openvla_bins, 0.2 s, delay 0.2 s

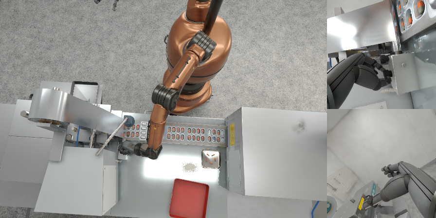R -260 -468 949, -52 83 -21, -85 -51 11, 81, tips 13 -10 103, 18 89 104, 3 90 105, -11 90 102. L -228 235 1180, -58 58 57, 71 70 2, 7, tips 13 -25 104, 13 -53 105, 6 -36 61, -9 -34 54. Camera 1275, 2 -26 -97

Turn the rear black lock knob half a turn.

128 128 128 128 128 128 255 128 128 128 128 128 128 128 128 128 128 128 128 128 128 128 130 120 101 0 128 128 128 128 128 128 128 128 127 128 128 127
